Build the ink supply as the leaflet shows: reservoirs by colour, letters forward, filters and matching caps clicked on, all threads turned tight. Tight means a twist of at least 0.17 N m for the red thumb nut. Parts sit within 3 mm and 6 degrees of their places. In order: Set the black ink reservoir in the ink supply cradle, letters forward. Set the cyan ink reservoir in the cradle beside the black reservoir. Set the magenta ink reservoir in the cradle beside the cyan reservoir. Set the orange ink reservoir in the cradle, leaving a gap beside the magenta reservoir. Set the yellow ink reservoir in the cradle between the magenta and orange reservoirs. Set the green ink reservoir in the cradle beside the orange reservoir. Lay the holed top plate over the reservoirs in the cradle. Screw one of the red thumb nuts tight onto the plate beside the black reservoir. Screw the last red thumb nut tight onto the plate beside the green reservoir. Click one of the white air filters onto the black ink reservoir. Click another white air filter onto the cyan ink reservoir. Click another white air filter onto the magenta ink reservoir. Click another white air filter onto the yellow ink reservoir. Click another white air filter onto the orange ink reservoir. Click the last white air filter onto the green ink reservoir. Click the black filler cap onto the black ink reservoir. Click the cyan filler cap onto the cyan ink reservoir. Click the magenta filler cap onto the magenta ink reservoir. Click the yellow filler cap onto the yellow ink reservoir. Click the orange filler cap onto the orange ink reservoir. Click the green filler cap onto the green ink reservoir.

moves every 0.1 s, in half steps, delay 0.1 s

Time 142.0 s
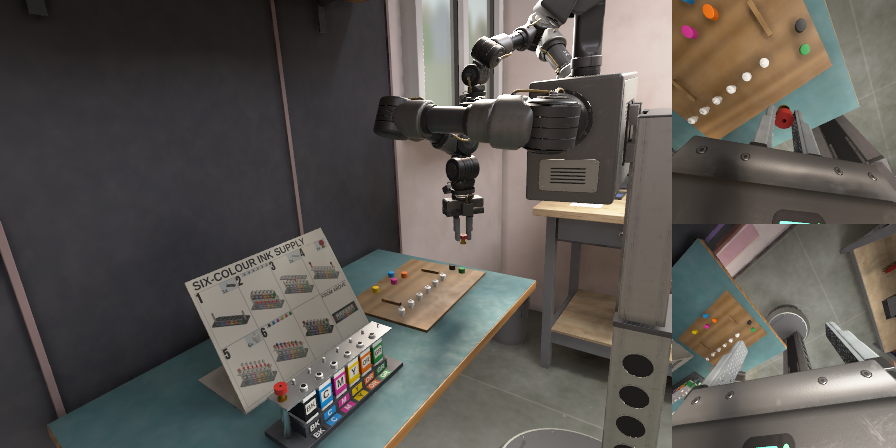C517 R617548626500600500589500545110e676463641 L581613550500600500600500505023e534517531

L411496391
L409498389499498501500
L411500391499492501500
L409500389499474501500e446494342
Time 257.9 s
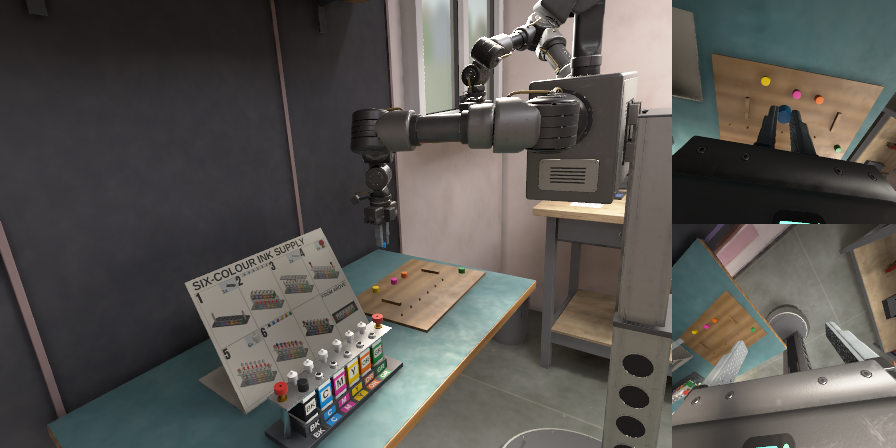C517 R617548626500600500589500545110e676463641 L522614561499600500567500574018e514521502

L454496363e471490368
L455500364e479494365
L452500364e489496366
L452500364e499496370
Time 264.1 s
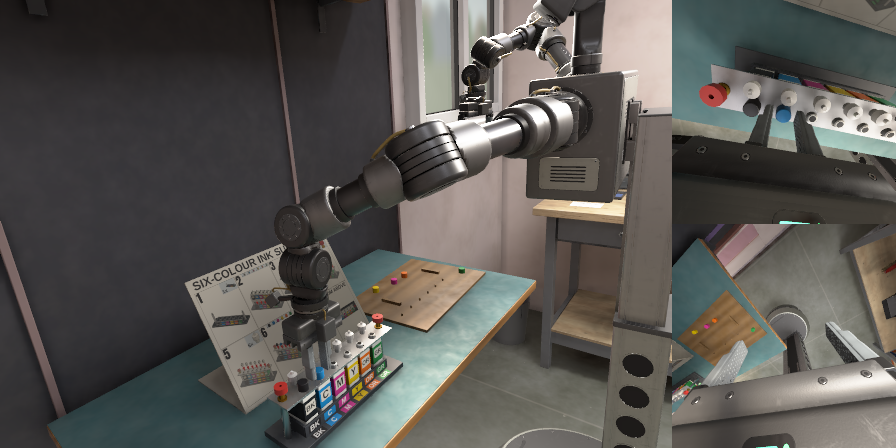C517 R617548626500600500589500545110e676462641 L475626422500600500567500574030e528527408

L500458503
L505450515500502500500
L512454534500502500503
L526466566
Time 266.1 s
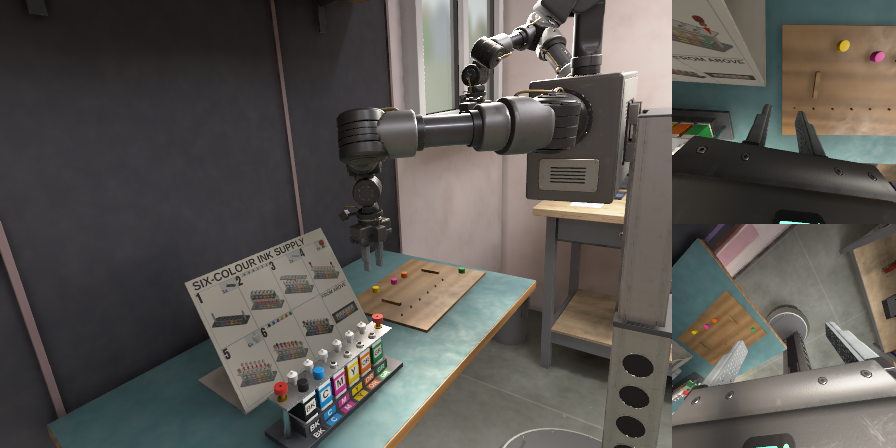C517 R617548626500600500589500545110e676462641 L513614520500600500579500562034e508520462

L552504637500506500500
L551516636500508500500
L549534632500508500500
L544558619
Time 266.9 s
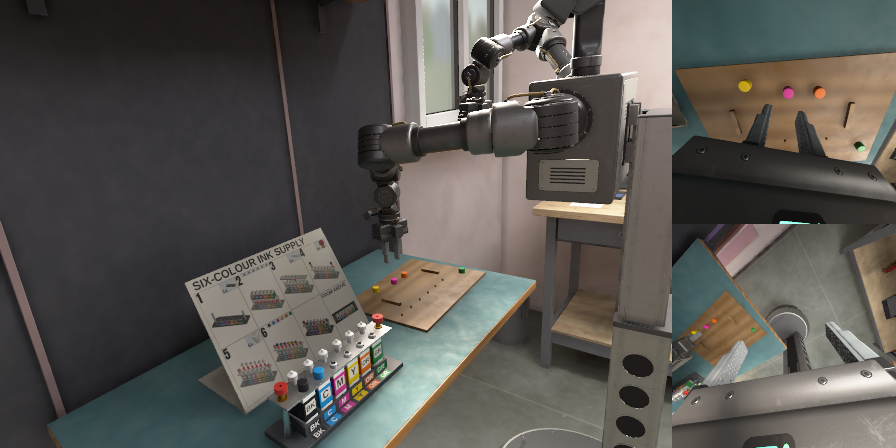C517 R617548627500600500589500545110e676463640 L530632565501600499583500555034e519532511

L502558504501502501500
L497530500
L499512499
hold
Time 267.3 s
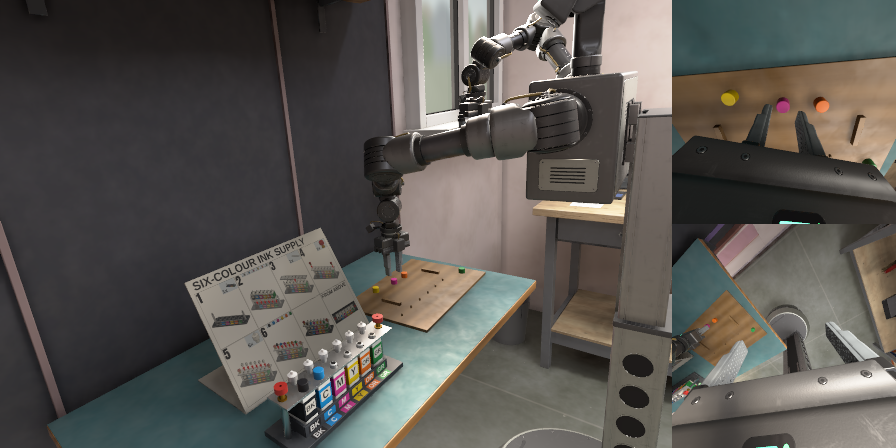C517 R617548626500600500589500545110e676463641 L530642566500600500584500554034e523540515

hold
hold
L501514499
L500530497
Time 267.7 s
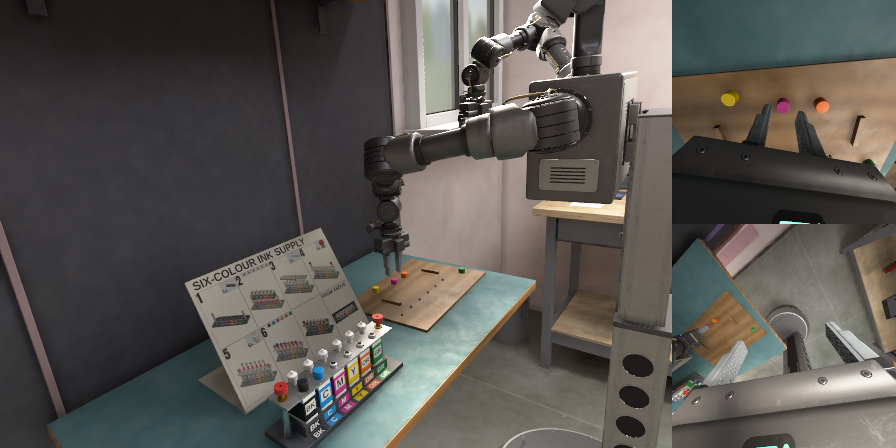C517 R617548626500600500589500545110e676463641 L530642566500600500584500554034e523541515

L501538499
L500530500500500500497
L500518500
L499510499501500501475
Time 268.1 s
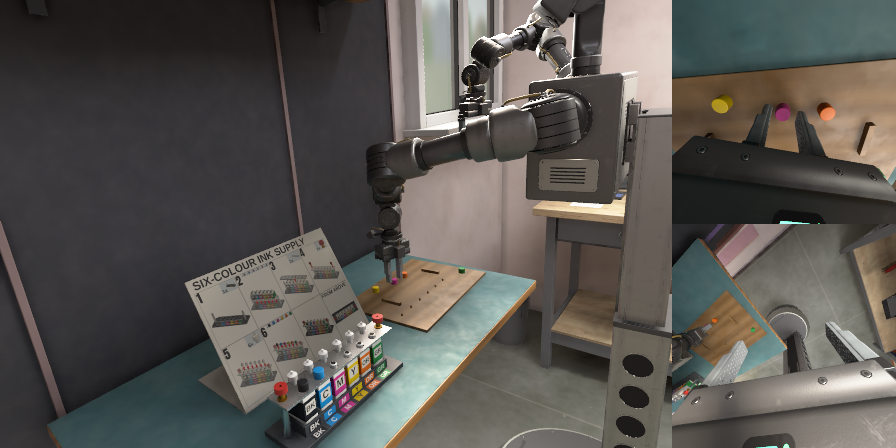C517 R617548626500600500589500545110e676463641 L530648566500600499584500554031e524545516

hold
hold
hold
L499496499
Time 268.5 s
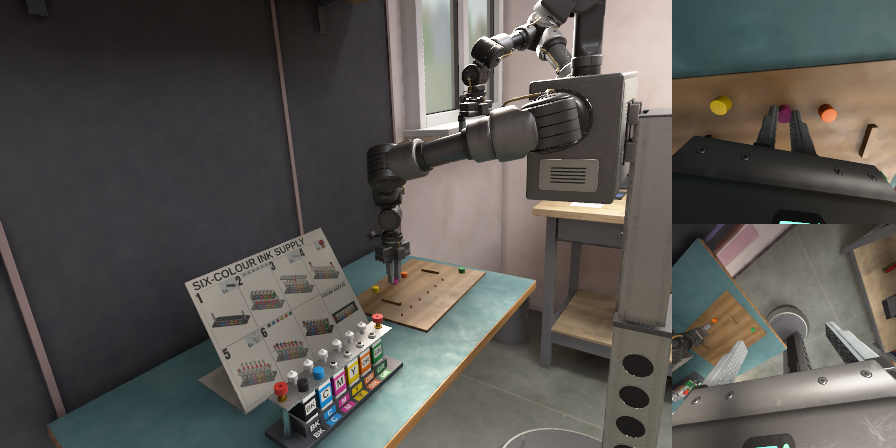C517 R617548626500600500589500545110e676463641 L530648566500600500584500554018e524545515

L500476497
L500448497
L497412492500498500500e477436484
L494388478499496499500e469422468
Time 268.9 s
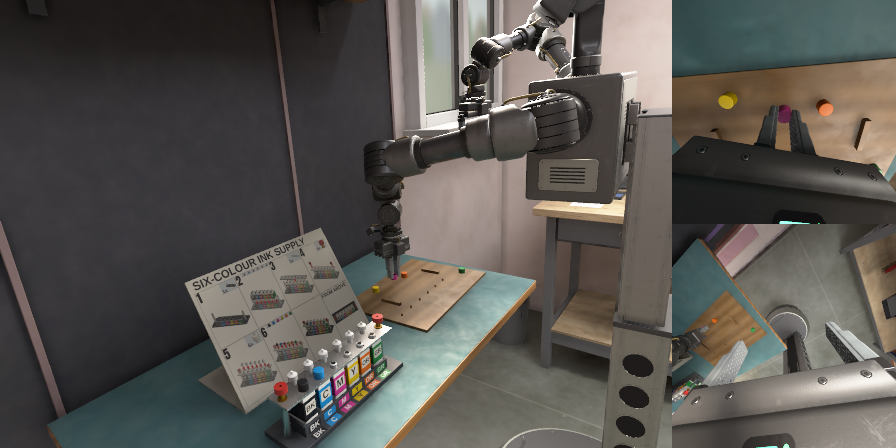C517 R617548626500600500589500545110e676463641 L530642566500600500584500554017e523543514

L483376454499494499500e462410447
L477384431499494499500
L466406405499494499500
L458430384499494499500
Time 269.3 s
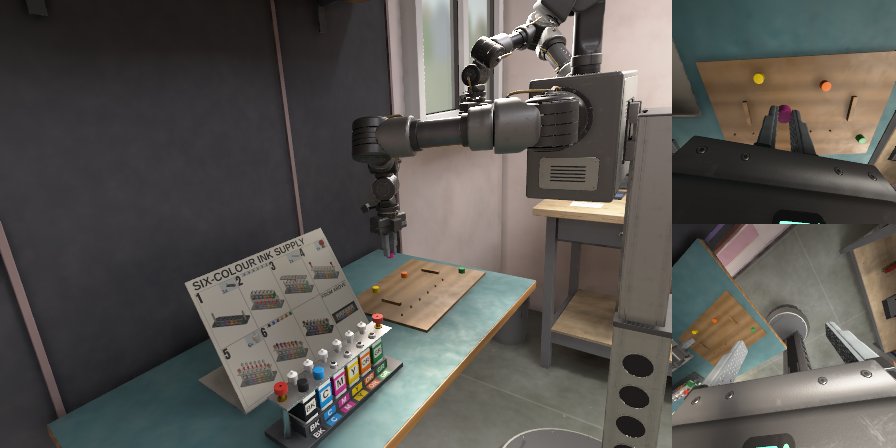C517 R617548627500600500589500545110e676462641 L527620556500600500582500557017e516527505

L454458371499494499500
L452476364500494500500e475476363
L452492361500492500500
L452498364500492500500
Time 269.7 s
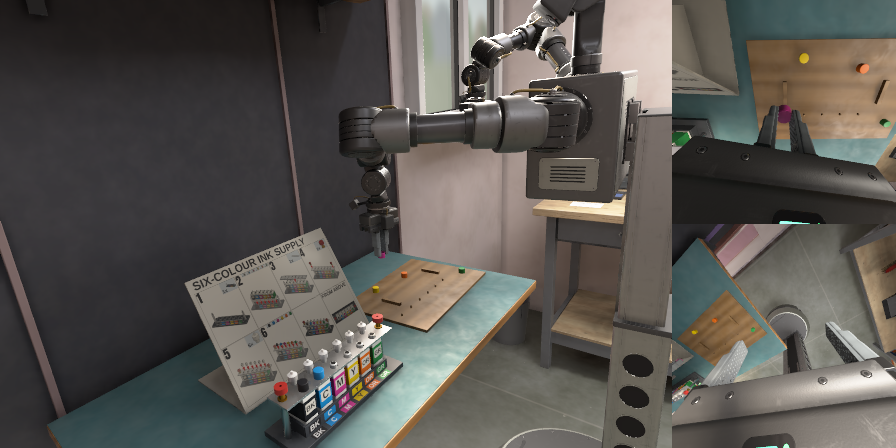C517 R617548626500600500589500545110e676462641 L517612532500600500579500561017e508520480

L452500364499492499500
L452500364499492499500
L452500364500492500500e523500368
L454500363500492500500e532498370
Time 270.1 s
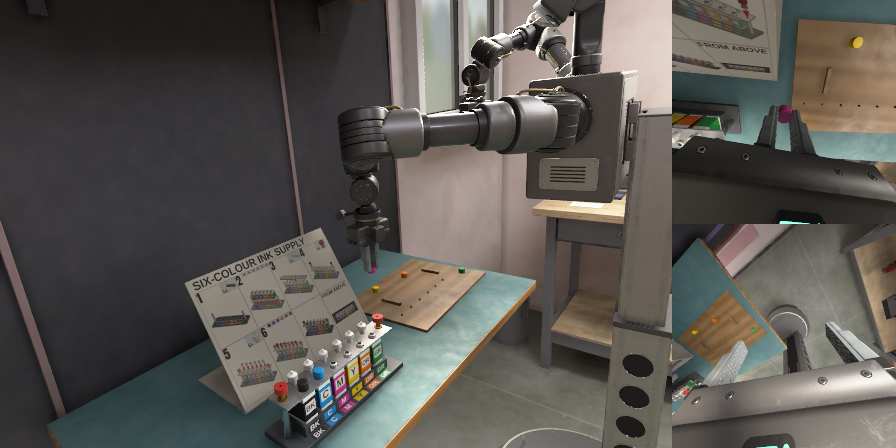C517 R617548626500600500589500545110e676462641 L509612509500600500576500565017e508520453

L452500361499492501500e538498379
L452500364499492501500
L451500366499492501500
L452500364500492500500
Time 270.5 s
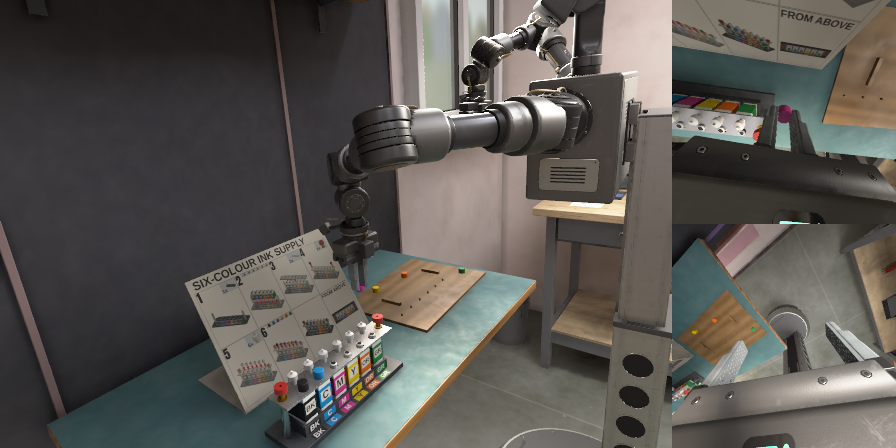C517 R617548626500600500589500545110e676462641 L500612483500600500573500568017e515520429

L452500364500494500500
L452502364500494500500
L452504370499494501500
L457508377497494500500
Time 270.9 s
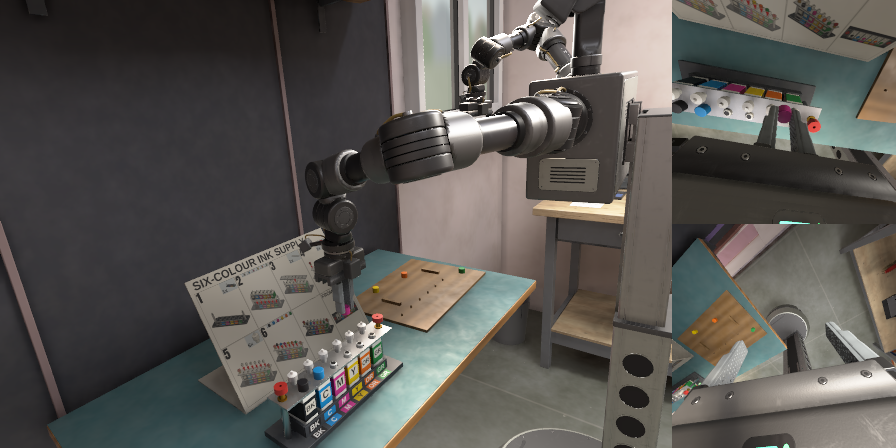C517 R617548626500600500589500545110e676462641 L490612457500600501570499572017e525522411

L463512394
L469516416499498501500
L477522443499498501500
L486524465
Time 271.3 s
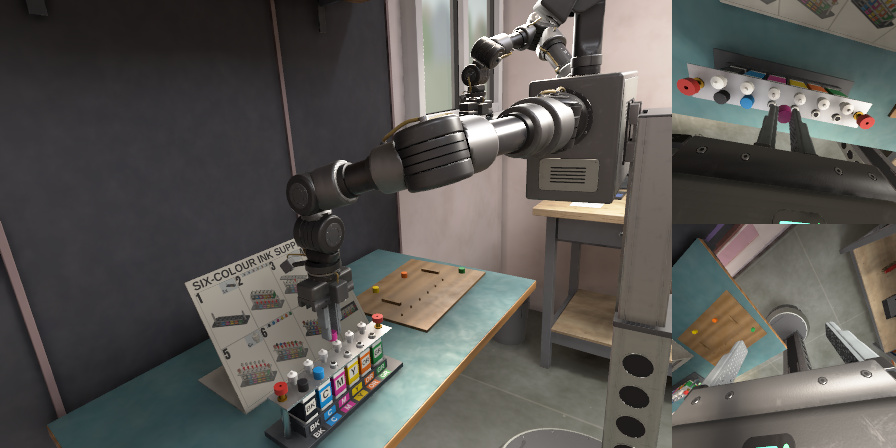C517 R617548626500600500589500545110e676462641 L482615434500600500568499574017e530524405

L495518485
hold
hold
hold
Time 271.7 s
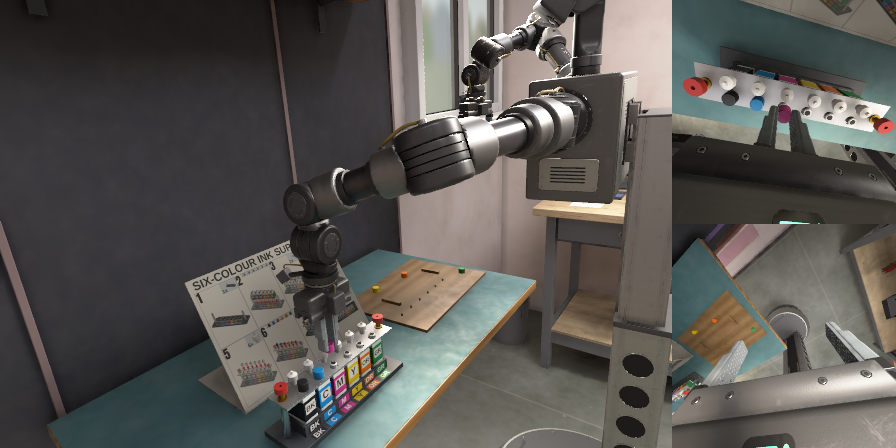C517 R617548626500600500589500545110e676462641 L481618431500600500567500574017e530525405

L506512497
L510524493
L510530490
L504526496
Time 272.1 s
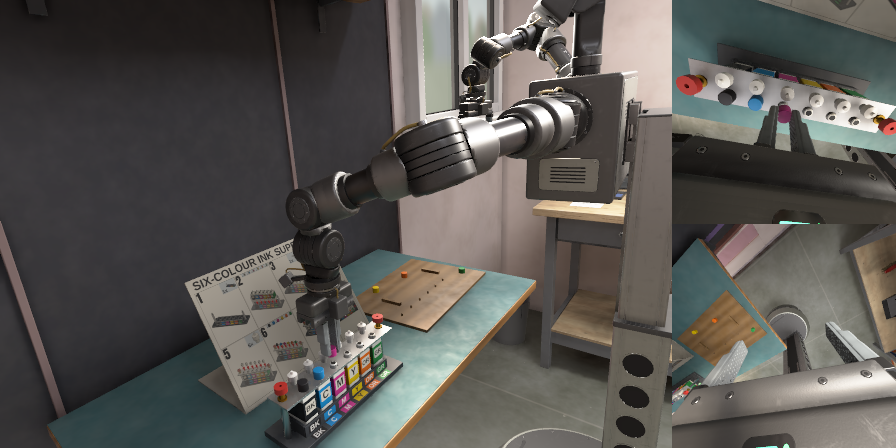C517 R617548626500600500589500545110e676462641 L482621430500600500567500574017e530525404

L501524499
L501522501
L499514501
L500506500
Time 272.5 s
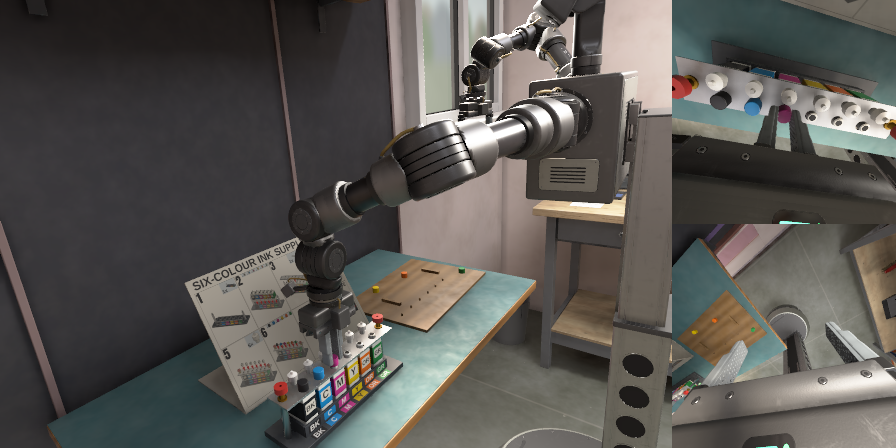C517 R617548626500600500589500545110e676462641 L482625429500600500567500574017e530526405

hold
hold
L500510500
L500518500e495498506
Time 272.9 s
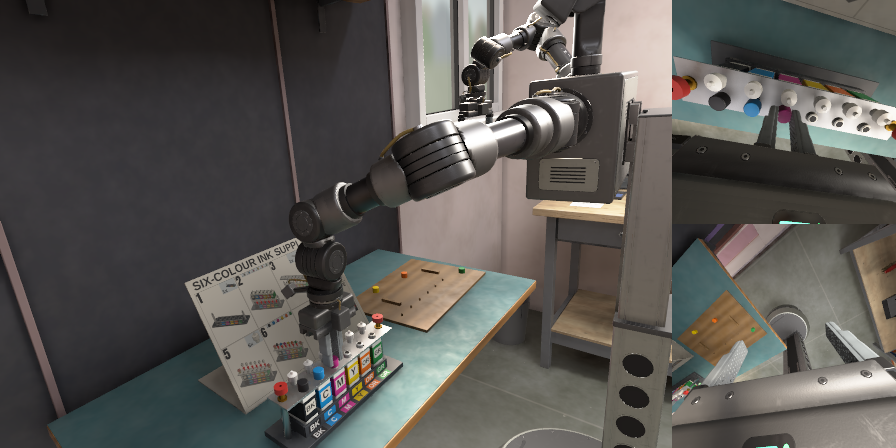C517 R617548626500600500589500545110e676462641 L482626429500600500567500574017e530527405

L500524500e490496510
L500530500e493502510
L499530499
L499528499
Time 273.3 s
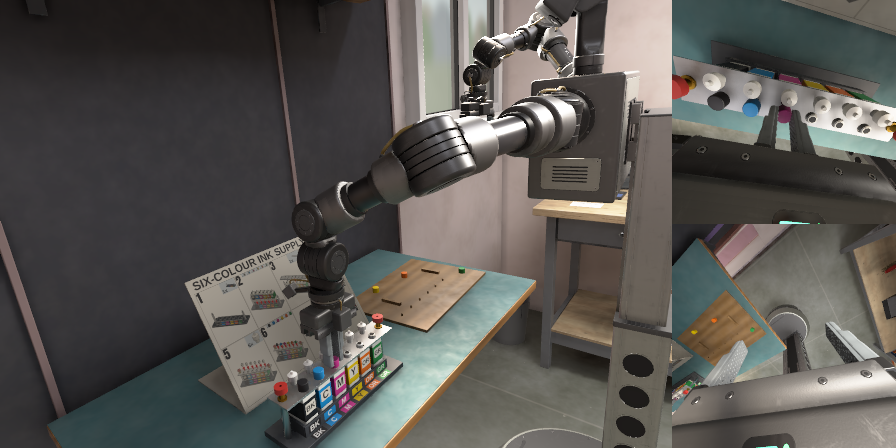C517 R618548627500600500589500545110e676462641 L482626430499600499567501574017e529526406

L499520499
L499512499
L499504499
L499498499
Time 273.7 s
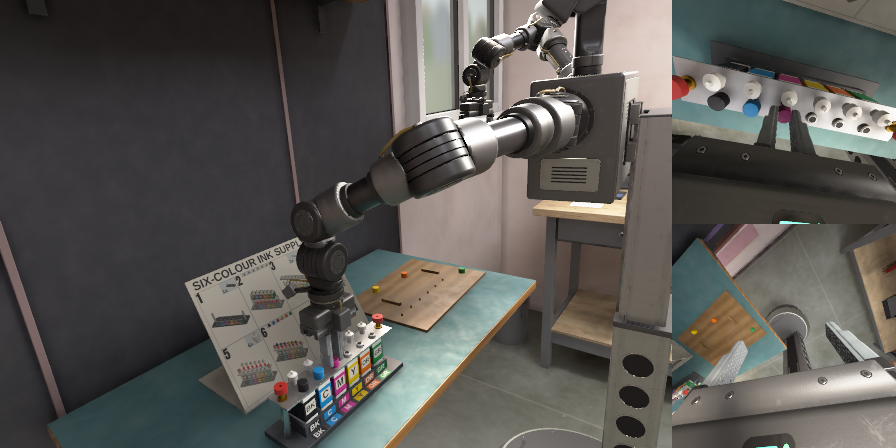C517 R617548626500600500589500545110e676463641 L482626430500600500567501574017e529526406

L500498500
hold
hold
hold
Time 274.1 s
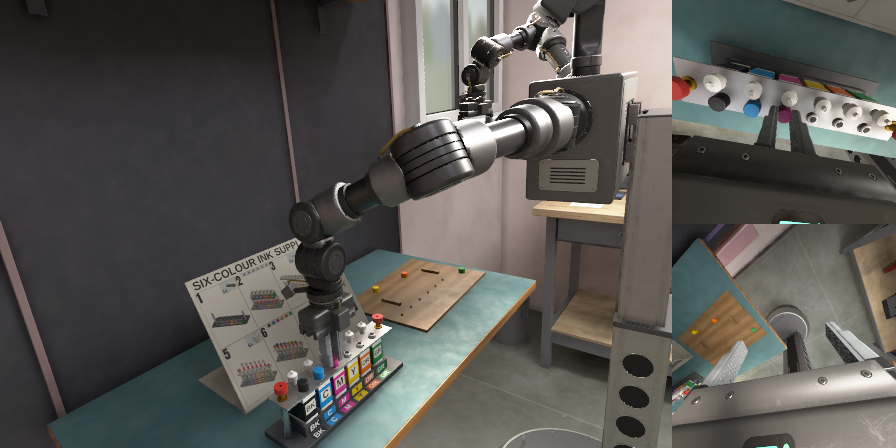C517 R617548626500600500589500545110e676463640 L482626429500600500567500574017e529526405

L500498500
L500498500500500500513
hold
hold
hold
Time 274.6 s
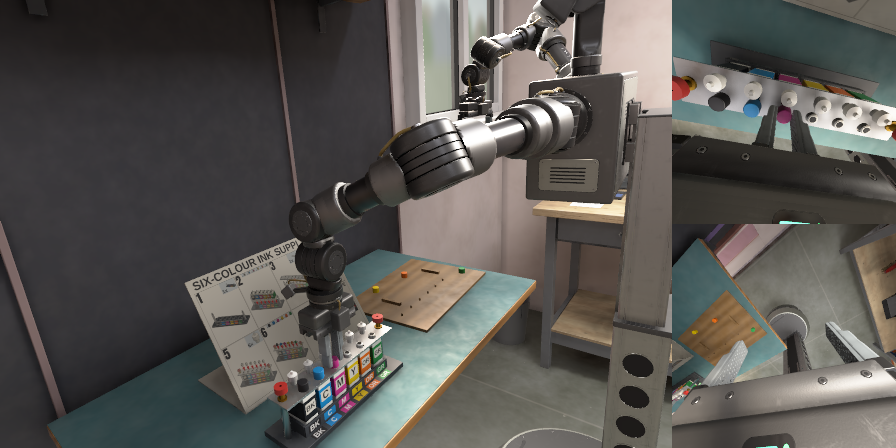C517 R617548626500600500589500545110e676462641 L482626430500600500567500574027e529526405

hold
hold
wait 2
L500488500
L500470500
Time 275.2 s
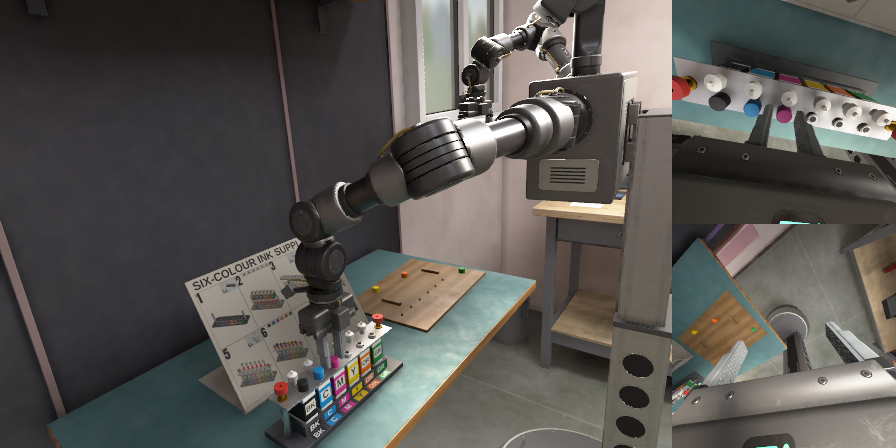C517 R617548626500600500589500545110e676462641 L482626429500600500567500574030e529526405

L502454507
L506452520
L511460544
L516470570
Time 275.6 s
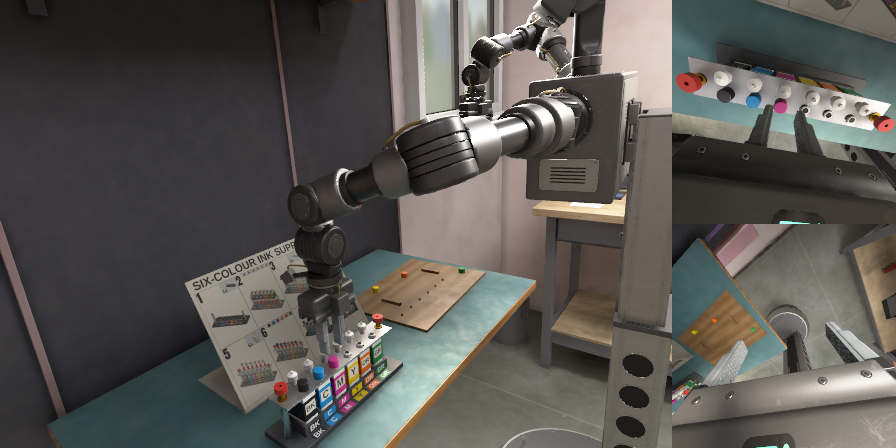C517 R617548626500600500589500545110e676462641 L483617432500600500567500574030e531525404

L523482596500500500503
L529492615
L531498625e458488556
L532500632e451484567
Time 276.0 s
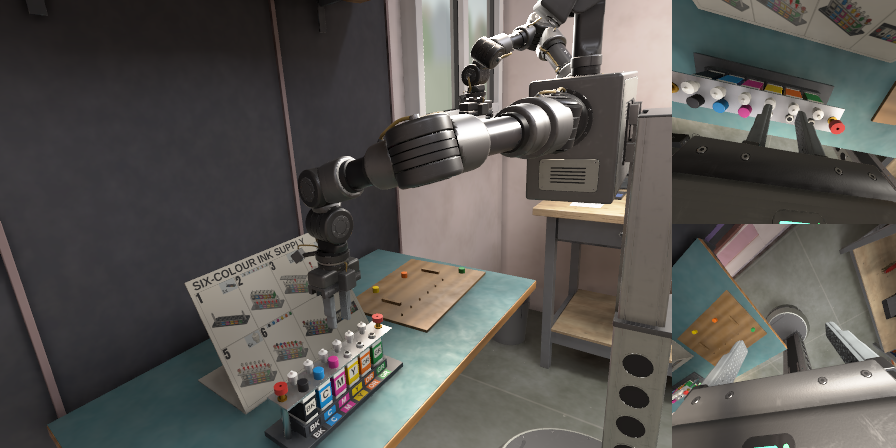C517 R617548626500600500589500545110e676462641 L487614447500600500567501574033e527523408

L534500633e450486576
L534500633e450492591
L534498636e452496598
L534498636e455494606
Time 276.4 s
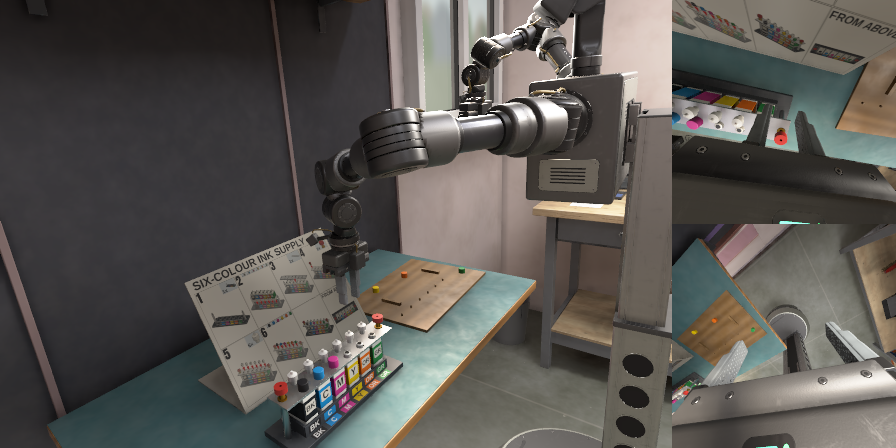C517 R617548626500600500589500545110e676463640 L494614476500600500567501574033e518521423

L534500633e461496611
L532498635e467496617
L534500633e472500617
L534500633e479502621
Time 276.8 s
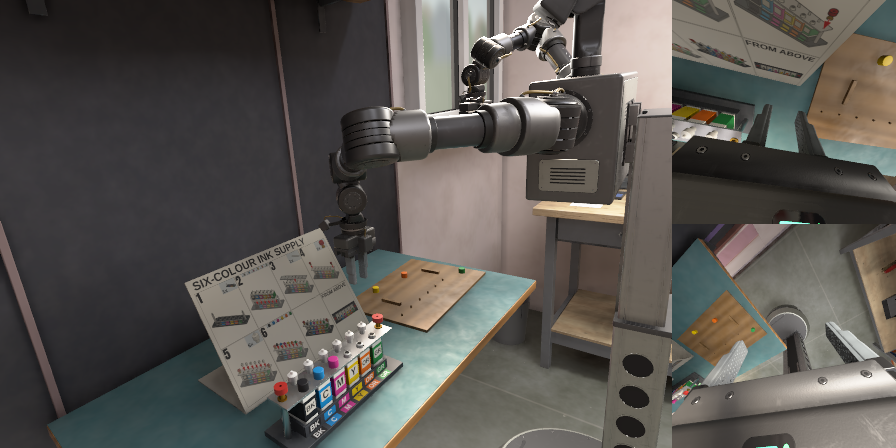C517 R617548626500600500589500545110e676463640 L500614498500600500567500574033e510520445

L532502632e488502626
L532506629
L532514629
L531530625
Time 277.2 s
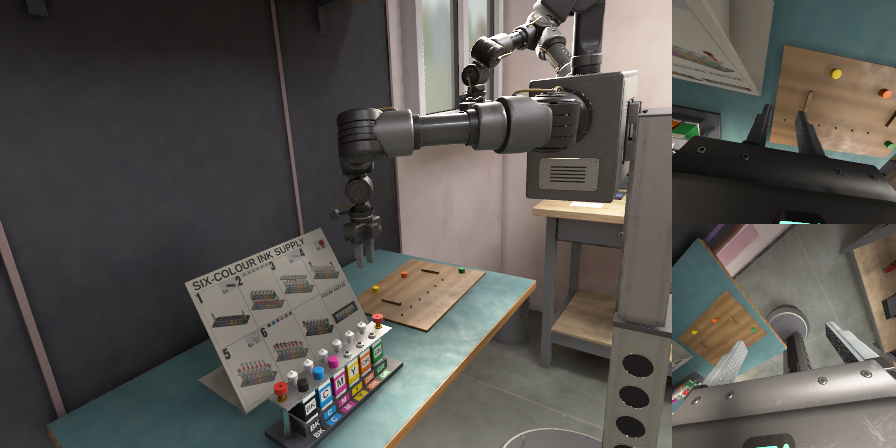C517 R617548626500600500589500545110e676462641 L507615527500600500567500574033e507521469

L529552615
L526574604
L519590579e529556585
L511592549
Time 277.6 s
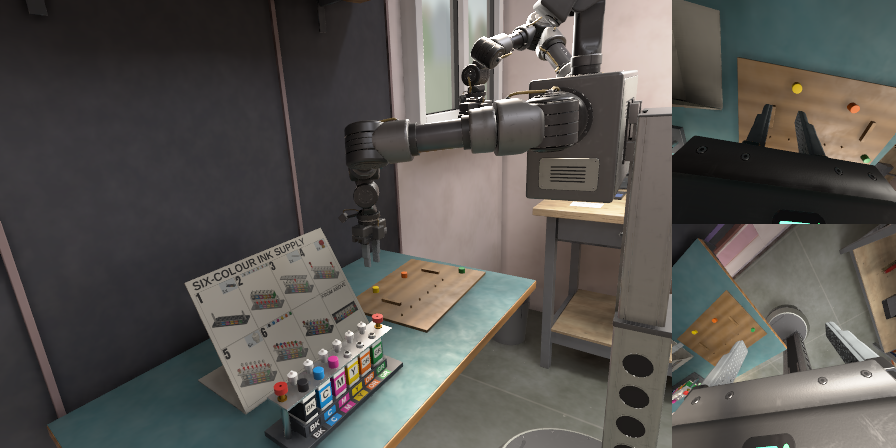C517 R617548626500600500589500545110e676462641 L513626549500600499567500574033e511528492

L505582524
L500562508
L499538501
L499518499
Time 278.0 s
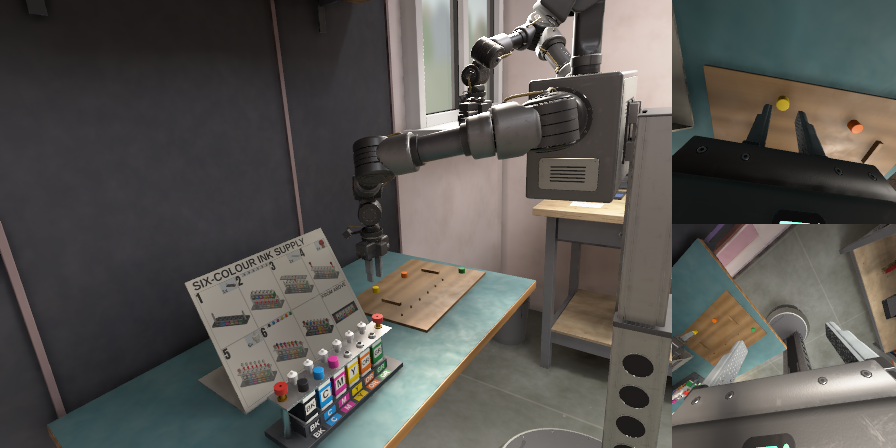C517 R617548626500600500589500545110e676462641 L514640554500600500567500574033e516539502

hold
hold
hold
L501514499
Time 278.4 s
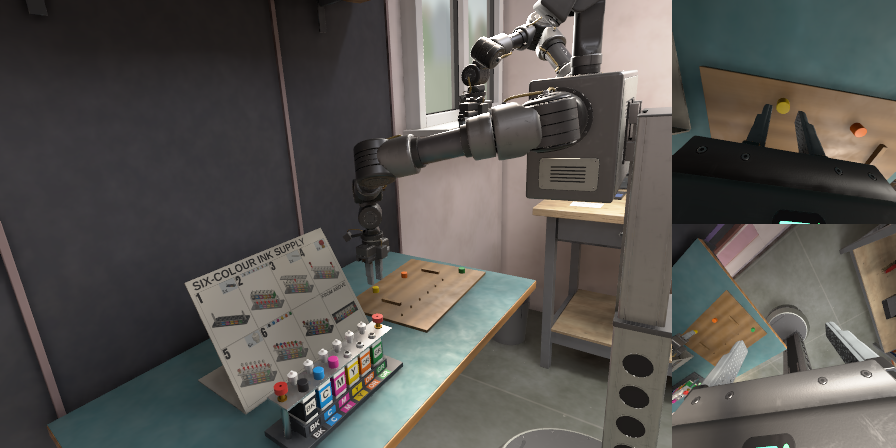C517 R617548626500600500589500545110e676462641 L514642554500600500567500574033e516540502

L500528497
L501538496
L499532499500500500497
L500520500
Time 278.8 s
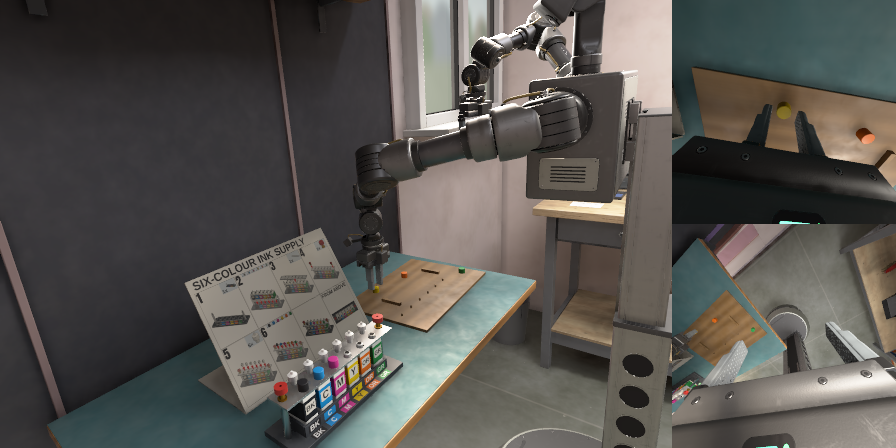C517 R617548626500600500589500545110e676462641 L514647553500600500567500574033e517543503

hold
L501500501500500500479
hold
hold
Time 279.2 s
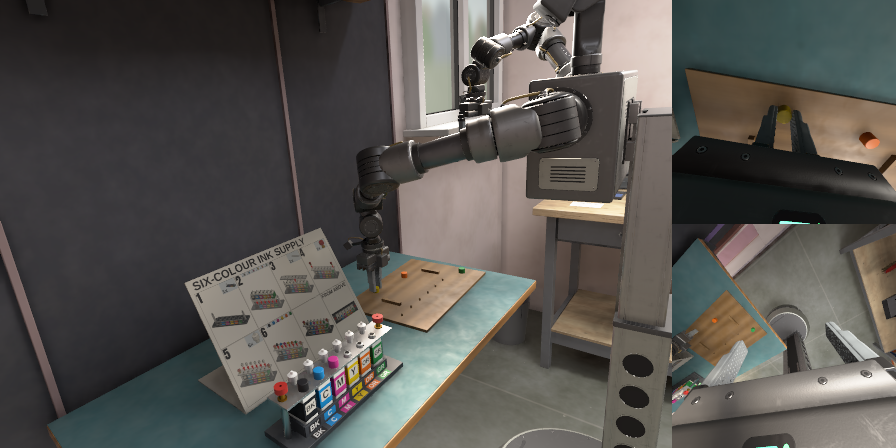C517 R617548626500600500589500545110e676462641 L514648554500600500567500574019e518545503

L501496499
L501476499
L498448496
L495410490e477436475
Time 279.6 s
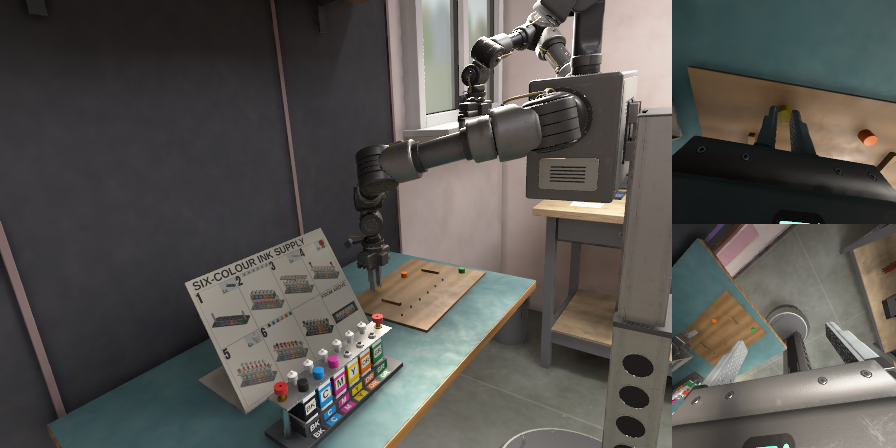C517 R617548626500600500589500545110e676462641 L514646554500600500567500574018e517544503

L494386475e472418460
L490374452e470410433
L485382425e471418412
L477404396e471434388
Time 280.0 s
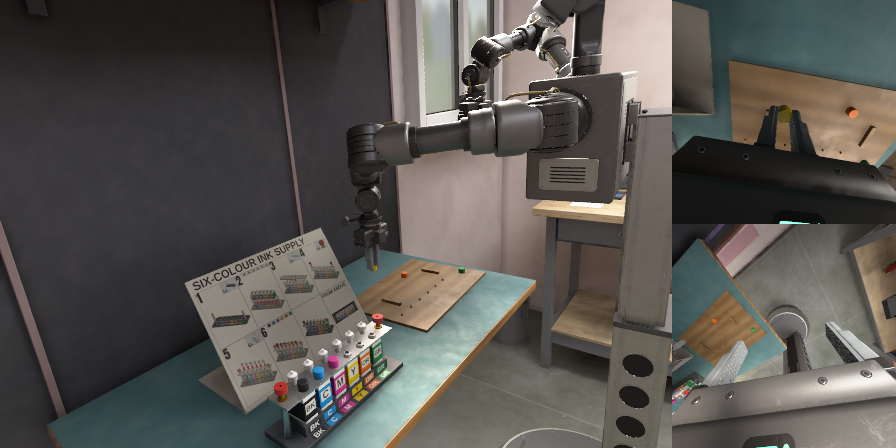C517 R617548627500600500589500545110e676462641 L513625548500600500567500574018e512530495

L474432376e478452372
L471460362e488470365
L470478357e496480359
L470492357e506494360
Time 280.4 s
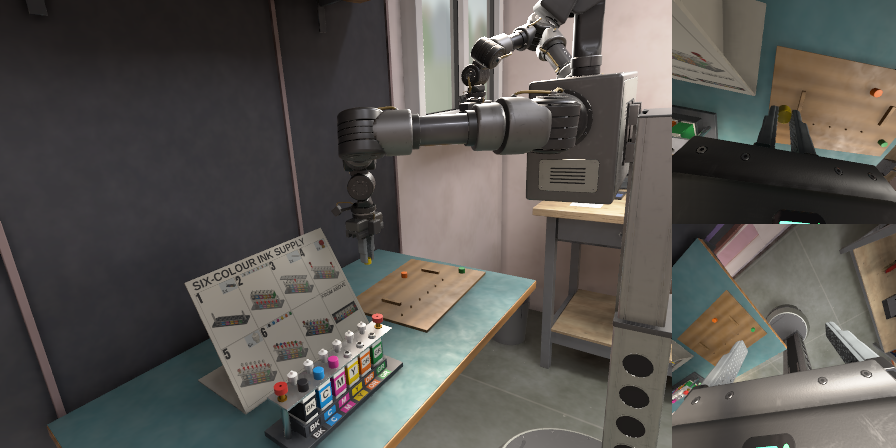C517 R617548626500600500589500545110e676463640 L507612524500600500567500574018e508520472

L469498355e516498364
L469500355e524500361
L468500357e533498369
L469500355
